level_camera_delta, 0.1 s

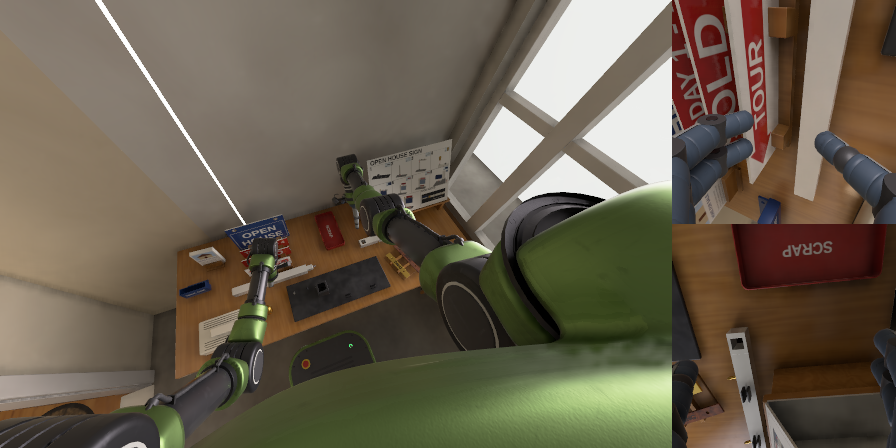R 68 834 579, 0 100 0, -34 0 94, 126, tips 0 -75 146, 12 74 147, -12 74 147. L -289 916 331, -30 91 29, 24 37 -90, 45, tips 0 32 145, 12 -31 147, -12 -31 147. Base. Camera 1723, 0 85 53, 100 0 0

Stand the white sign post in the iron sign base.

R500500500 L523518498498500506501t500500500i500500500m500500500 B500500500
